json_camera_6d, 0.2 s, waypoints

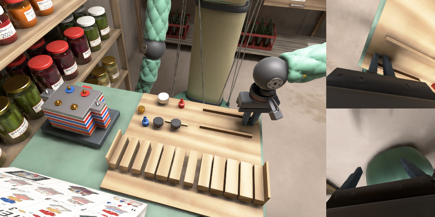R -100 125 1563, 45 43 78, -10 -85 52, 110. L 290 45 735, 1 67 74, -100 -3 4, 14. Base. Camera 1441, -1 -67 -74
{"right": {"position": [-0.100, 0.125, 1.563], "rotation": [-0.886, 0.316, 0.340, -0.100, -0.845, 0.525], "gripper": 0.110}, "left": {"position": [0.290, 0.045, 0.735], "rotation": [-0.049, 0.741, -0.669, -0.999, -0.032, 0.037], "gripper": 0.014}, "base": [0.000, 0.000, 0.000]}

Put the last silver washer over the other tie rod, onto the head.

{"right": {"position": [-0.100, 0.125, 1.563], "rotation": [-0.885, 0.316, 0.341, -0.100, -0.845, 0.525], "gripper": 0.110}, "left": {"position": [0.286, 0.035, 0.723], "rotation": [-0.049, 0.742, -0.669, -0.999, -0.033, 0.037], "gripper": 0.000}, "base": [0.000, 0.000, 0.000]}
